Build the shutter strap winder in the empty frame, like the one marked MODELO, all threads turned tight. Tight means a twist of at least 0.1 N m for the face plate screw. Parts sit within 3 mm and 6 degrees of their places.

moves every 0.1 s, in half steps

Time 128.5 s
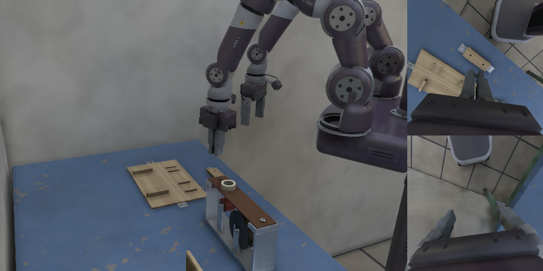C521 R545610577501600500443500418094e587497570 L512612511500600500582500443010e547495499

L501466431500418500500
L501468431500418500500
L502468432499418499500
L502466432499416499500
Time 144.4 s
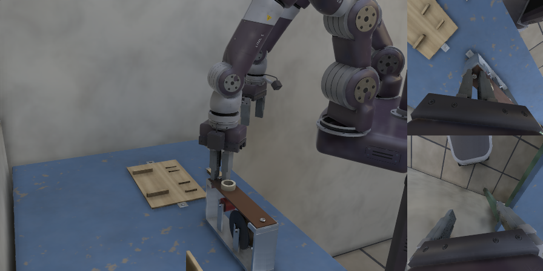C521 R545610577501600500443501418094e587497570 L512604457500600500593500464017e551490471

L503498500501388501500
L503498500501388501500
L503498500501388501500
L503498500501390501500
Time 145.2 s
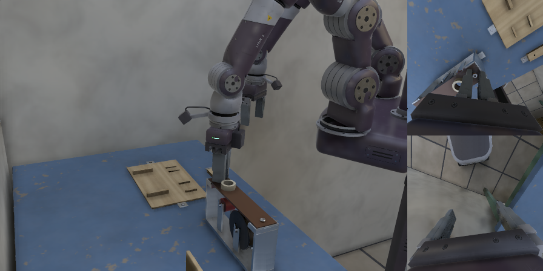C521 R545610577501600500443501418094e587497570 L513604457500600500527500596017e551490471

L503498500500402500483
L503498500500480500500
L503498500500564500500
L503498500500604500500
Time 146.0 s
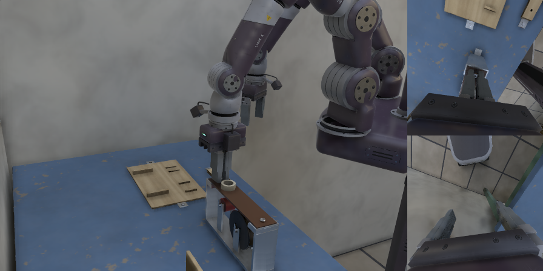C521 R545610577501600500443501418094e587497570 L512604457500600499591500541010e551490471

L504498504501612499500
L506498503500612500500
L506498503499612499500
L507498504499610499500
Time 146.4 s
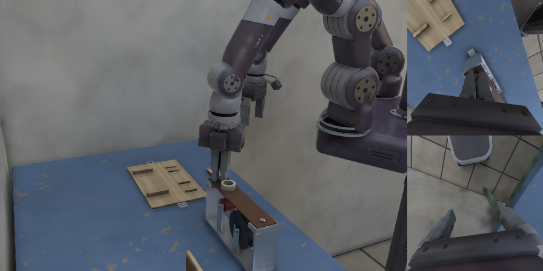C521 R545610577501600500443501418094e587497570 L512604457499600499595501470010e551490471

L507498504500612497500
L508498503500612497500
L508498503500610497500
L508498503499612499500
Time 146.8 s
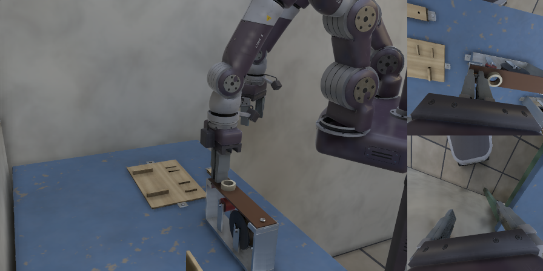C521 R545610577501600500443501418094e587497570 L512604457499600500532500405010e551490471

L510498502497612497500
L510498502497610497500
L508498500497612497500
L508498500499612499500
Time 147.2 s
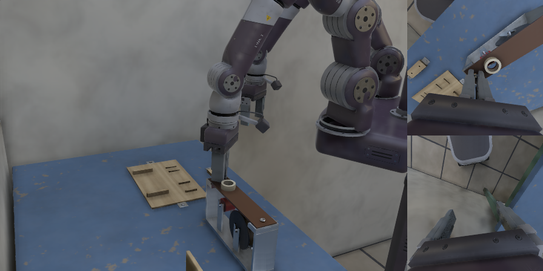C521 R545610577501600500443501418094e587497570 L512604457499600500452499412010e551490471

L508498500499612499500
L508498500497612497500
L507498499497612497500
L507498499497612497500
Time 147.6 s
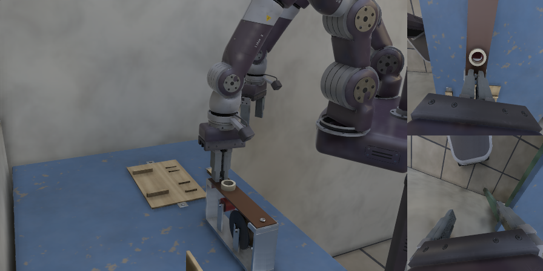C521 R545610577501600500443501418094e587497570 L512604458499600500406499467010e551490471

L507498499499612499500
L506498497499612499500
L506498497499610499500
L506498497497610500500
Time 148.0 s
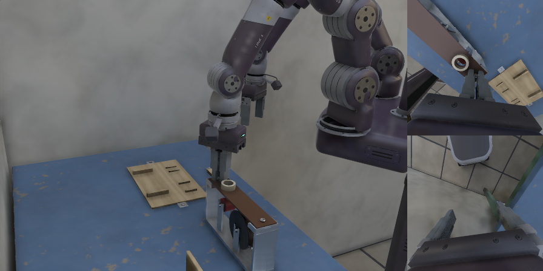C521 R545610577501600500443501418094e587497570 L512604458500600501412500548010e551490471

L504498499497604500500
L504498499499566499500
hold
hold
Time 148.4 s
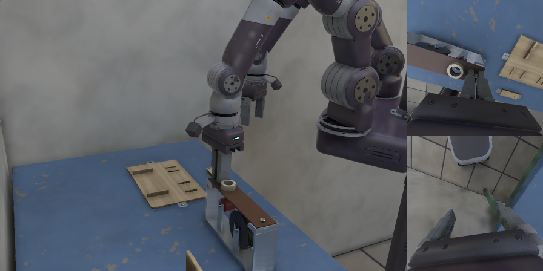C521 R545610577501600500443501418094e587497570 L512604457500600500446500584010e551490471

L504498499499500501500
hold
hold
L504498499500452500510
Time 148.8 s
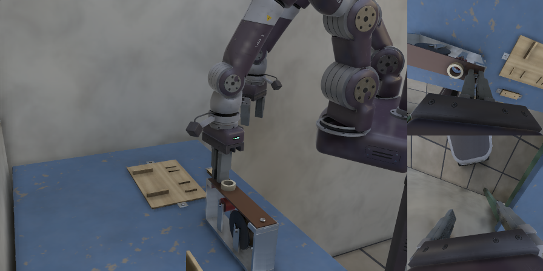C521 R545610577501600500443501418094e587497570 L512604457499600500443500582010e551490471

L504498499500406500507
L503498500501388501500
L501498501501388501500
L503498500501390501500
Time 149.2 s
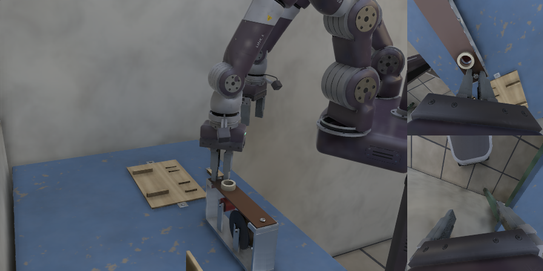C521 R545610577501600500443501418094e587497570 L513604457499600500403500524017e551490471

L503498500500390500500
L503498500501388501500
L501498501501386501500
L503498500503388500500
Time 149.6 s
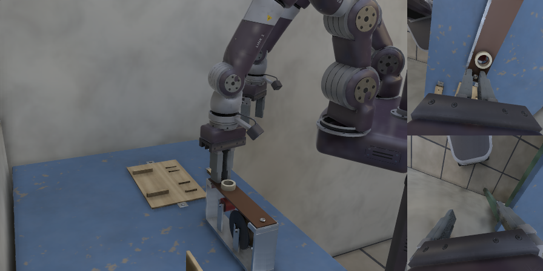C521 R545610577501600500443501418094e587497570 L513604457500600500423500436017e551490471

L503498500501390501500
L503498500501388501500
L503498503501388501500
L501498501501388501500
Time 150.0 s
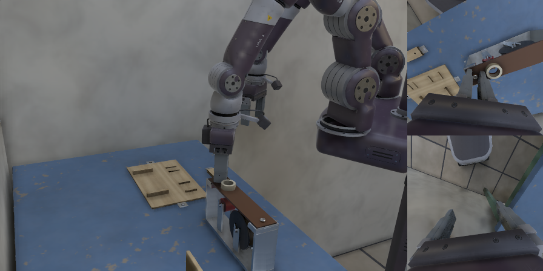C521 R545610577501600500443501418094e587497570 L513604457499600500496500400017e551490471

L503498500501388501500
L503498500503390500500
L503498500503390500500
L503498500500388500500
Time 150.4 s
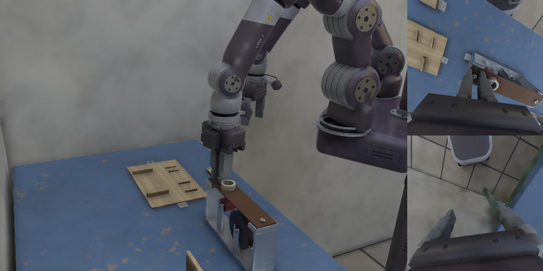C521 R545610577501600500443501418094e587497570 L513604457500600500571500429017e551490471

L503498500500388500500
L501498501501388501500
L503496500501390501500
L503496500501388501500
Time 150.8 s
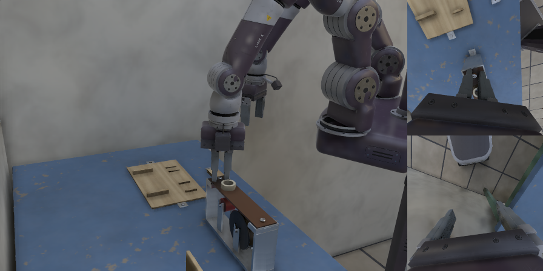C521 R545610577501600500443501418094e587497570 L513604457500600500600500505017e551490471

L503498500501388501500
L501498501501388501500
L501498501500390500500
L503498500500390500500
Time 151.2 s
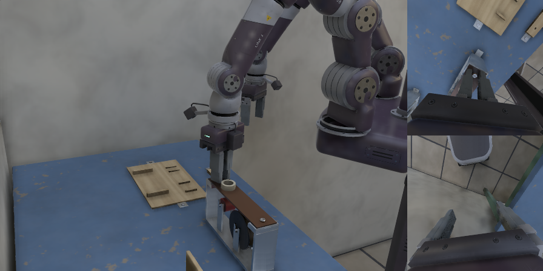C521 R545610577501600500443501418094e587497570 L512604457500600500563500578017e551490471

L503498500500388503500
L503498500500388503500
L504498502501404501483
L503498500500482500500
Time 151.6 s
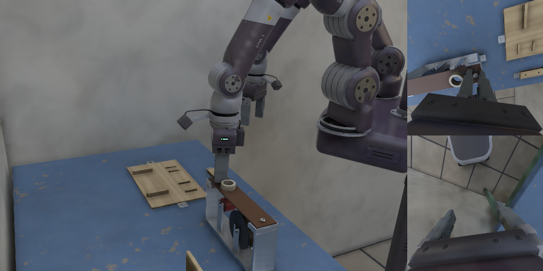C521 R545610577501600500443501418094e587497570 L513604457500600500499500600015e551490471

L503498500499564499500
L503498500499604499500
L501498501500612500500
L503498503500614500500
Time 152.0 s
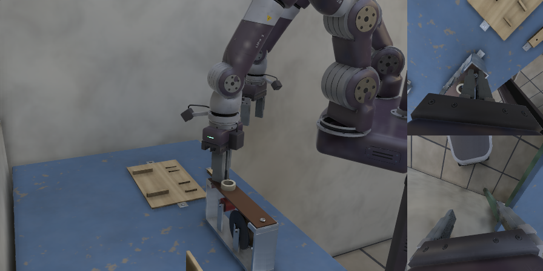C521 R545610577501600500443501418094e587497570 L512604457500600500566500575010e551490471

L503498503497612500500
L503498503499612499500
L504498504501612499500
L504498504501610499500
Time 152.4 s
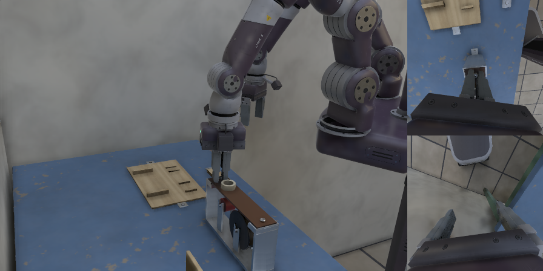C521 R545610577501600500443501418094e587497570 L512604457500600500600500501010e551490471

L506498503499612499500
L507498504499610499500
L507498504500612497500
L508498503500612497500
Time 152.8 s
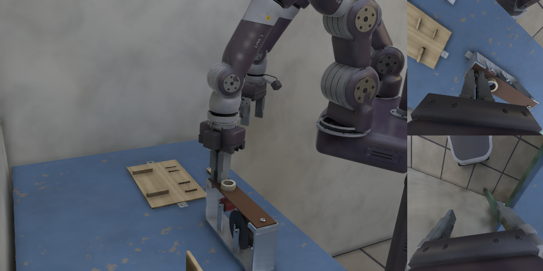C521 R545610577501600500443501418094e587497570 L512604457499600500568500427010e551490471

L508498503500610497500
L508498503499612499500
L510498502499612499500
L510498502497612497500
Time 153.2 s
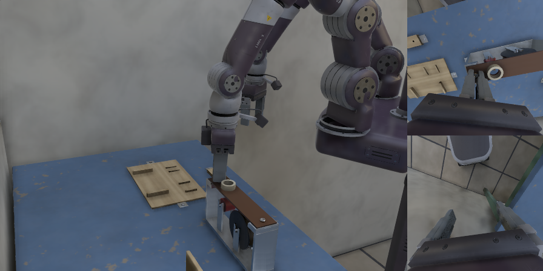C521 R545610577501600500443501418094e587497570 L512604457498600500492500400010e551490471

L510498502497612497500
L508498500497612497500
L510498499497612497500
L510498499497612497500
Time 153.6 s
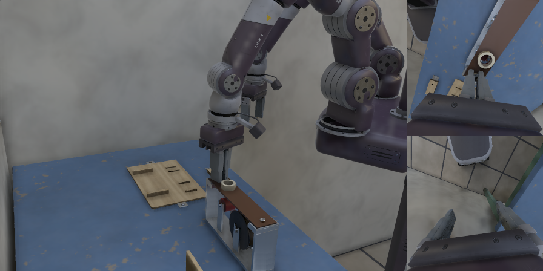C521 R545610577501600500443501418094e587497570 L512604458499600500420499440010e551490471

L509498497497610497500
L509498497497612497500
L507498499499612499500
L506498497499612499500
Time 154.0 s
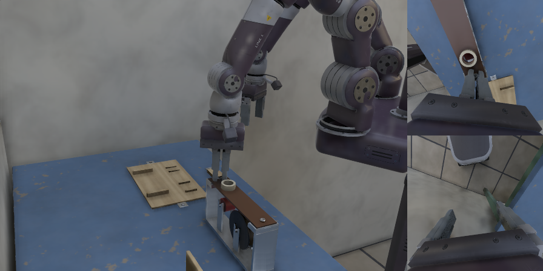C521 R545610577501600500443501418094e587497570 L512604458499600501402499519010e551490471

L506498497499610499500
L506498497496610498500
L506498497497606500500
L504498499499566499500
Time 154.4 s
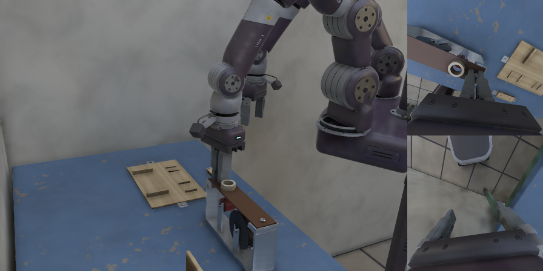C521 R545610577501600500443501418094e587497570 L512604458500600500442500582010e551490471

L504498499500522500500
hold
hold
L504498499500454500510
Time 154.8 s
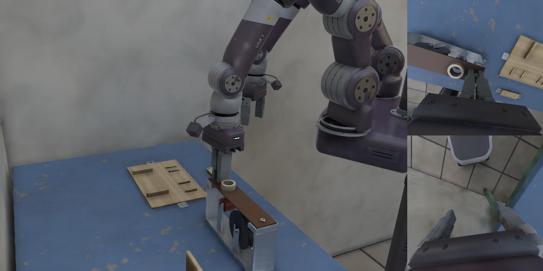C521 R545610577501600500443501418094e587497570 L512604458500600500443499582010e551490471

L504498499500406500507
L503498500500388500500
L501498501500388500500
L501498501501390501500
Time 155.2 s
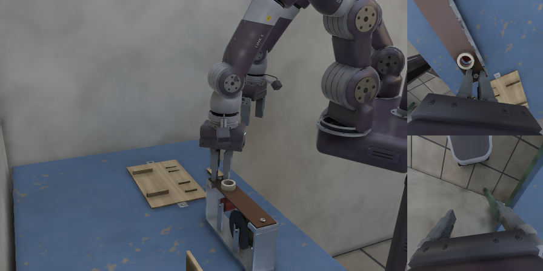C521 R545610577501600500443501418094e587497570 L512604457500600500401500514017e551490471

L503498500501388501500
L503498500501386501500
L503498500500390500500
L503498500500388500500
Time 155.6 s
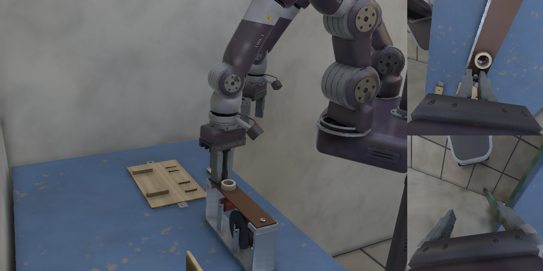C521 R545610577501600500443501418094e587497570 L513604457500600500423500436017e551490471

L503498500501388501500
L503498500501388501500
L503498500501388501500
L501498501501390501500
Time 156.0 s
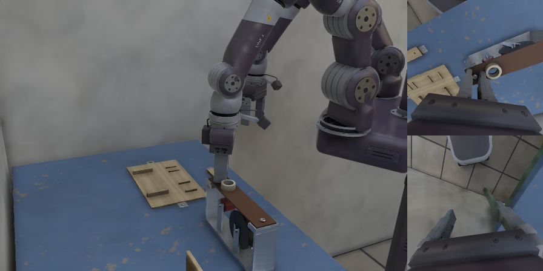C521 R545610577501600500443501418094e587497570 L513604457500600500496500400017e551490471

L501498501501390501500
L501498501501388501500
L503498500501388501500
L503498500501388501500
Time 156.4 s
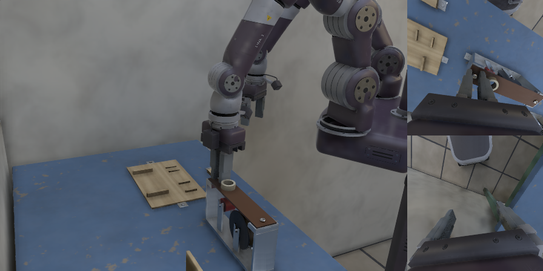C521 R545610577501600500443501418094e587497570 L513604457500600500571500430017e551490471

L503498500501390501500
L503498500501388501500
L503498500501388501500
L504498502501388501500
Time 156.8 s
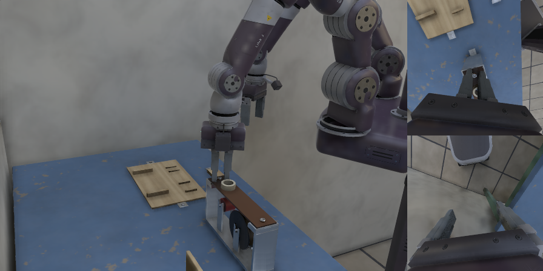C521 R545610577501600500443501418094e587497570 L513604457500600500600500505017e551490471

L503498503501386501500
L501498501501388501500
L503498500501390501500
L503500500501388501500
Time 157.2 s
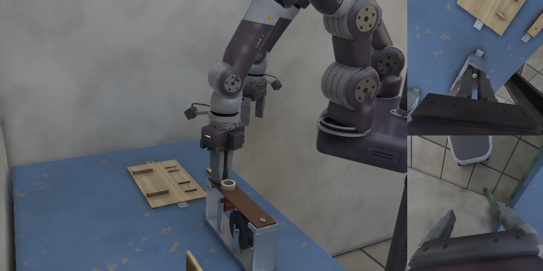C521 R545610577501600500443501418094e587497570 L513604457500600500571500571017e551490471

L503500500501388501500
L501500501501388501500
L500502503500396500500
L500504503500432500500
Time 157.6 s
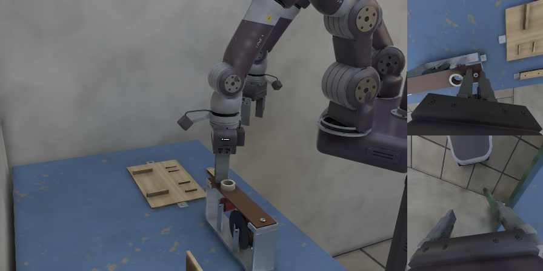C521 R545610577500600500443501418094e587497570 L513604457500600500491500600016e551490471

L500506503
hold
L499506501
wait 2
L499506501499500501484
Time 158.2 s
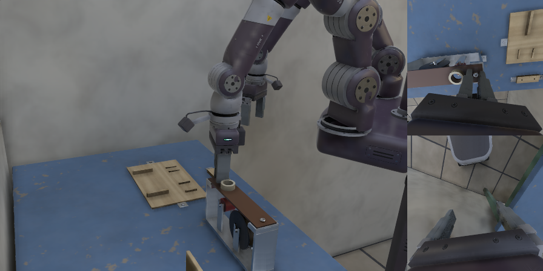C521 R545610577500600500443500418094e587497570 L513604457500600500486500599016e551490471

hold
hold
hold
L500506500500524500500
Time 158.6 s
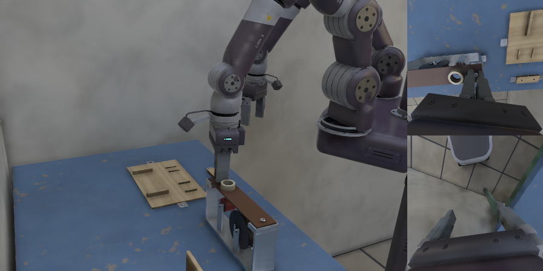C521 R545610577500600500443500418094e587497570 L513604457501600500488500599010e551490471

L500506500500566500500
L500506500499596501500
L499506501499606501500
L500506503500608500500
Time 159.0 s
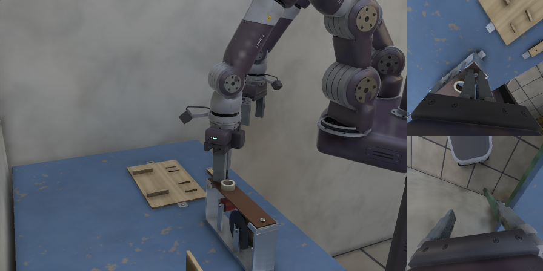C521 R545610577500600500443501418094e587497570 L513604457500600500544500590010e551490471

L500506503500608500500
L501506504500590500500
L501506504500564500500
L503506506500546500500
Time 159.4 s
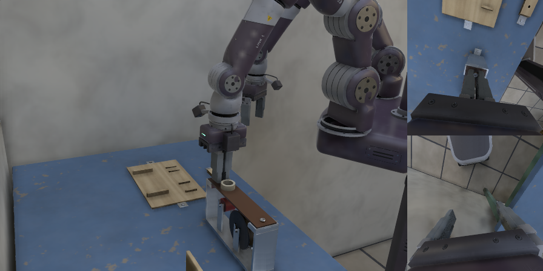C521 R545610577500600500443501418094e587497570 L512604457499600500590501543010e551490470

L503506506500538500500
L503506506499538499500
L504506504499538499500
L505506506501552499500
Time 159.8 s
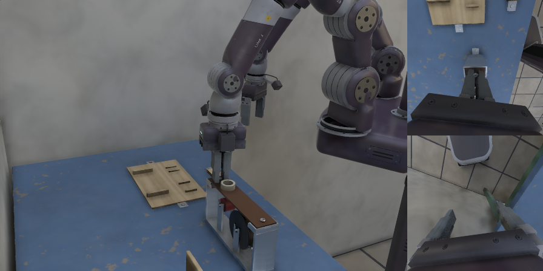C521 R545610577500600500443501418094e587497570 L512604457500600499599500516010e551490471

L505506506501580499500
L505506506500584500500
L505506506499562499500
L507506504500546497500
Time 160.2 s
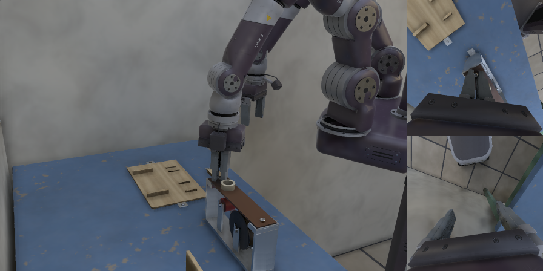C521 R545610577501600500443501418094e587497570 L512604457499600499594500467010e551490471

L508506506501540499500
L508506506501536499500
L508506506500536497500
L508506506500552497500
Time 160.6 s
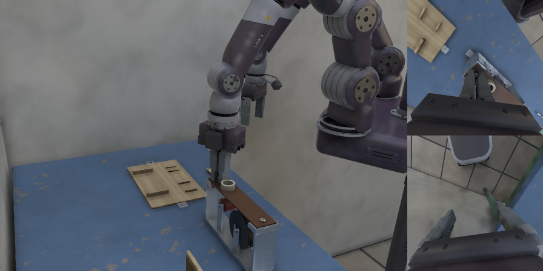C521 R545610577501600500443501418094e587497570 L512604457499600499582500442010e551490471

L510506505500580497500
L510506505500584497500
L510506505500564497500
L508506503500544497500
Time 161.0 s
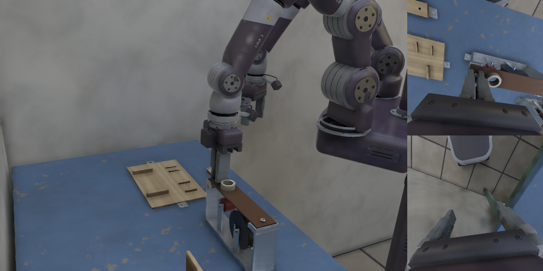C521 R545610577501600500443501418094e587497570 L512604457499600499543500410010e551490471

L510506502500538497500
L510506502500538497500
L510506502500538497500
L508506500500536497500
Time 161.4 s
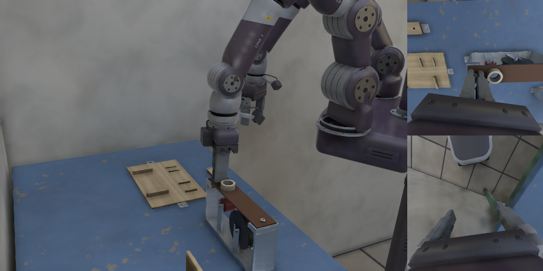C521 R545610577501600500443501418094e587497570 L512604457499600500518500402010e551490471

L507506502499536499500
L507506502499538499500
L507506502499538499500
L503498500500490500500
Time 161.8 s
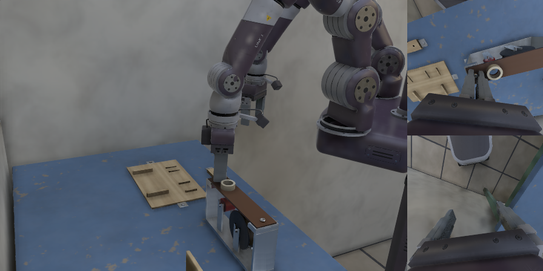C521 R545610577501600500443501418094e587497570 L512604457499600500497500400010e551490471

hold
hold
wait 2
L500502500
L500504500500506500500
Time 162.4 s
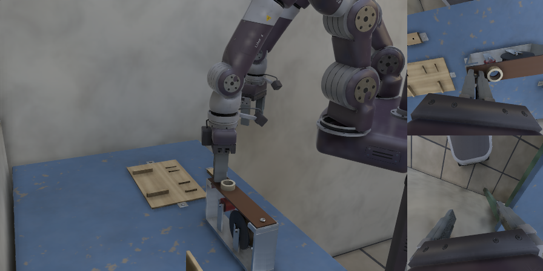C521 R545610577500600500443501418094e587497570 L512604457500600500507500400010e551490471

L500506500499542501500
L501506499499580501500
L503506500497600500500
L503506500497604500500
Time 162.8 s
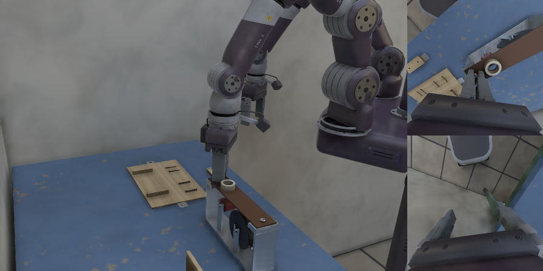C521 R545610577500600500443500418094e587497570 L512604457499600500460500408010e551490471

L503506500497604500500
L504506499497604500500
L503506497497604500500
L503506497499604499500
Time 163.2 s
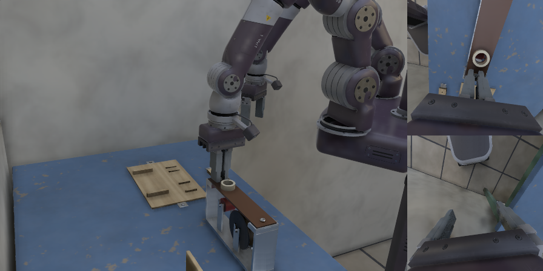C521 R545610577500600500443500418094e587497570 L512604458499600500408499461010e551490471

L503506497497604500500
L501506499499604501500
L501506499499604501500
L500506497497604500500
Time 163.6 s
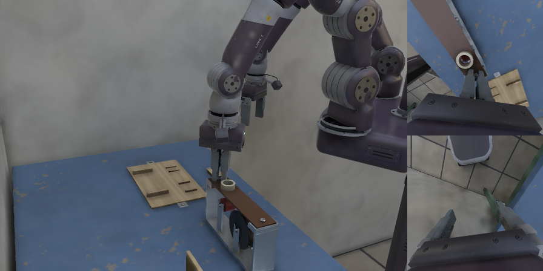C521 R545610577500600500443500418094e587497570 L512604458500600501406500535010e550490470

L500506497496604501500
L500506497499596501500
L500506497499560501500
L499506499499524501500
